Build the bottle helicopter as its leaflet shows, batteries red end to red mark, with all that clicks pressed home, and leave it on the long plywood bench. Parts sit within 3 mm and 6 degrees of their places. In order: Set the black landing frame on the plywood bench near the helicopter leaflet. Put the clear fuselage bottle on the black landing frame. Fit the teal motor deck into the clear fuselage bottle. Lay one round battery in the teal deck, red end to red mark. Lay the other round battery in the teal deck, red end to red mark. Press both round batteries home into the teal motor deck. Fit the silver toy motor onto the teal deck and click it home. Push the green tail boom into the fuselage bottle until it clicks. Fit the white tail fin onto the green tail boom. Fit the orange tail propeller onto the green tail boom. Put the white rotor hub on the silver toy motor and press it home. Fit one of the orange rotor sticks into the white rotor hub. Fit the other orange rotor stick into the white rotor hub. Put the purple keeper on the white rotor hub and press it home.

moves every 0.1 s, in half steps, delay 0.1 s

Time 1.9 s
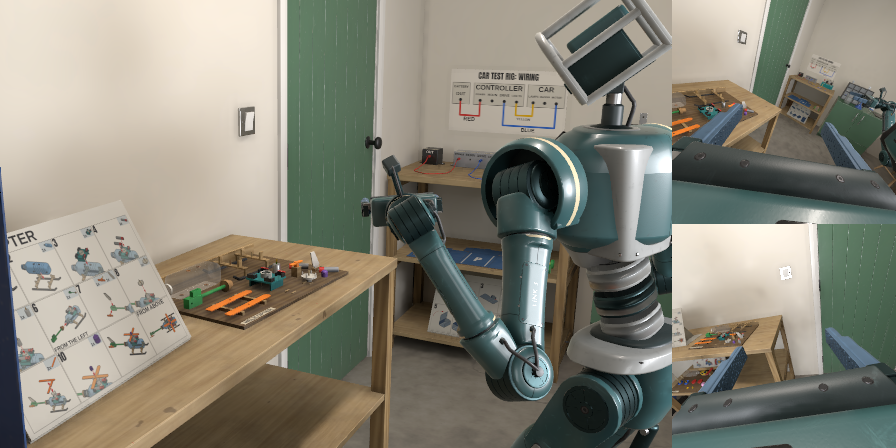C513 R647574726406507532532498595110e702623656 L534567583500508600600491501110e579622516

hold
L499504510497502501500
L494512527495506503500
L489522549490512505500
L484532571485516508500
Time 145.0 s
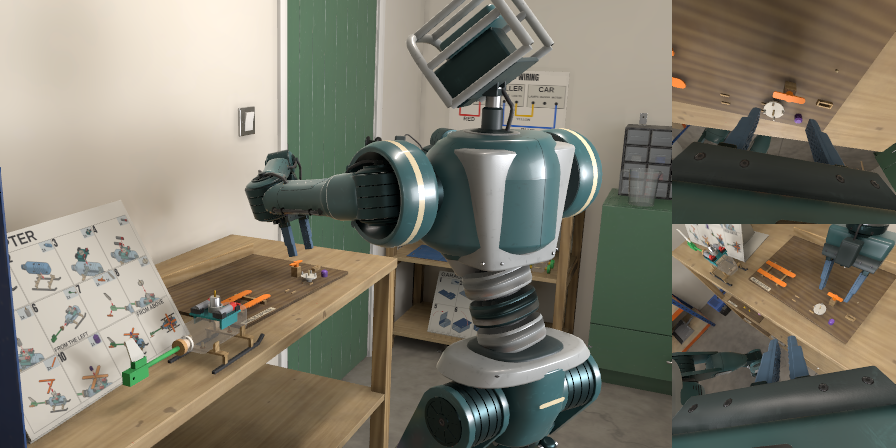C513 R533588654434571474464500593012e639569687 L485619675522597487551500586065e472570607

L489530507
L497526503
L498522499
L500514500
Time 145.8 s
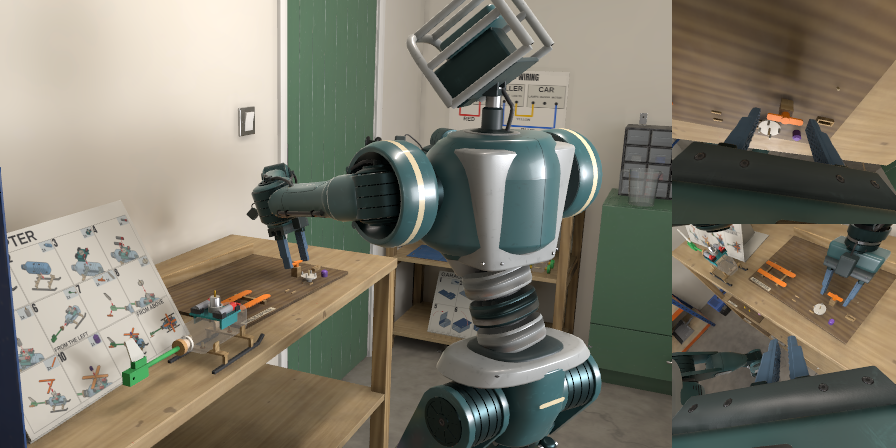C513 R533588654434571474464500593012e639569687 L483627677522597486551500586065e475573609

L500500500500500500497
hold
L500500500500500500497
hold
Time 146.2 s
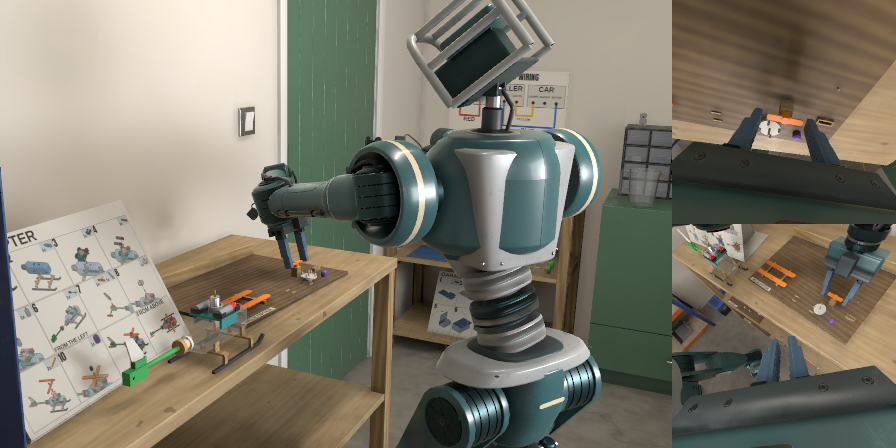C513 R533588654434571474464500593012e639569687 L483627677522597486551500586056e475573609

L500500500500500500497
hold
L500500500500500500497
hold
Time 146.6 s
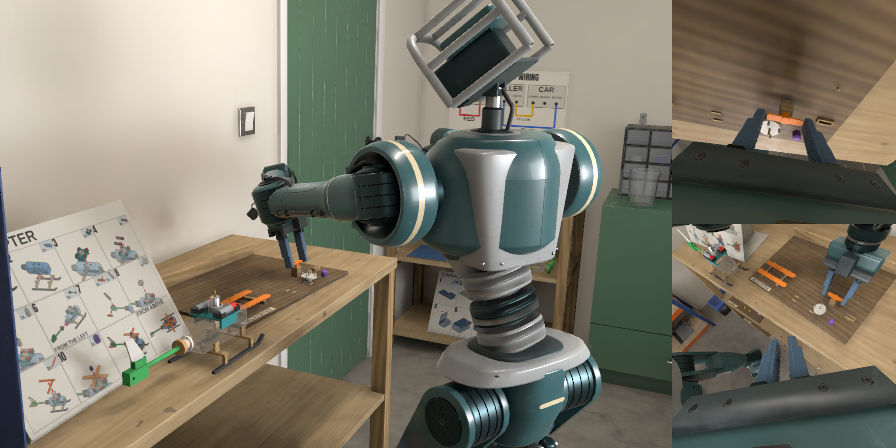C513 R533588654434571474464500593012e639569687 L483627677522597486551500586050e475573609

L500500500500500500497
hold
L500500500500500500497
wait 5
L498500499
hold
hold
L499484497
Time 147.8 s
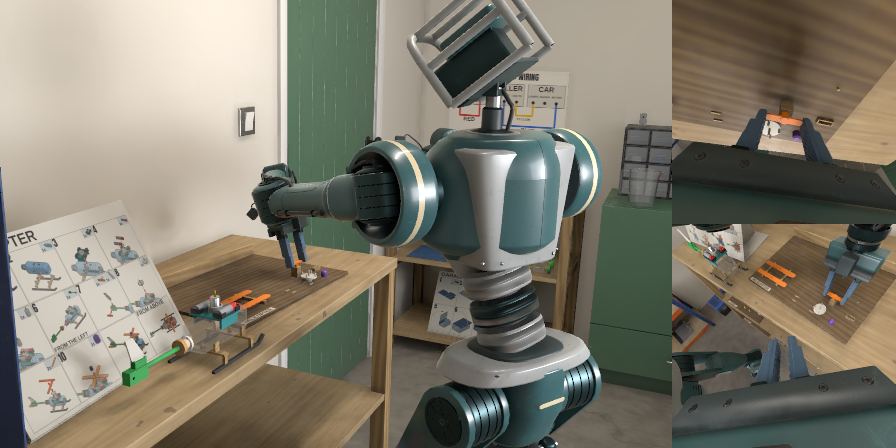C513 R533588654434571474464500593012e639569687 L483627677522597486551500586048e475573609

L499466497502500501500
L499444497505502504500
L497430495508508509500
L495418490519518520500
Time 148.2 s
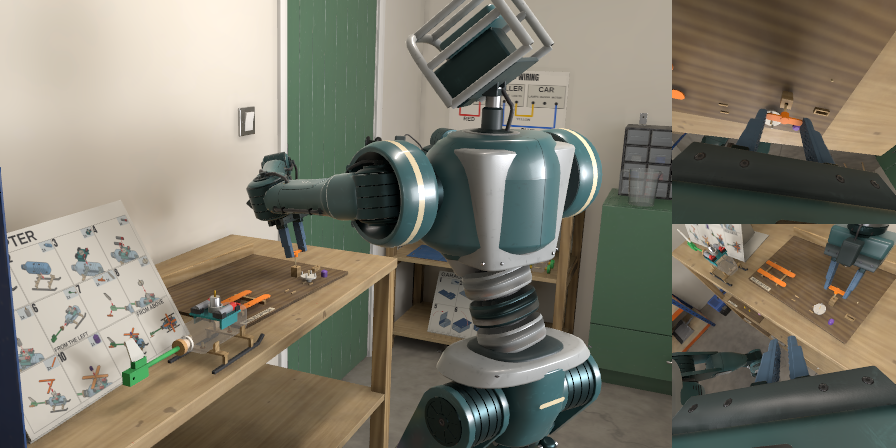C513 R533588654434571474464500593012e639569687 L483618676520597489552499585048e473570607

L491416487528526530500
L489418482534528533500
L491418482536528534500
L492418485536530534500
